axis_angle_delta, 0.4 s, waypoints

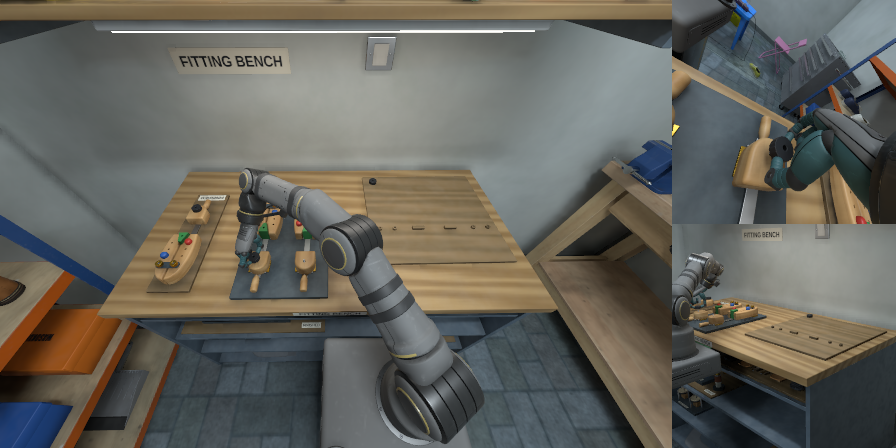R 365 388 69, 0 0 -100, -92 40 0, 14, tips 14 20 91, 14 57 92, 5 38 53. Base. Head 0 49. Camera 17 160 624, 65 0 -76, 0 -100 0

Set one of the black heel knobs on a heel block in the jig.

position: 0.0 0.0 -0.8; rotation: -0.69 -0.05 0.73 0.5; gripper: 0.0; thumb: 0.0 0.5 -0.3; index: 0.1 -0.7 -0.3; middle: 0.0 0.0 0.0
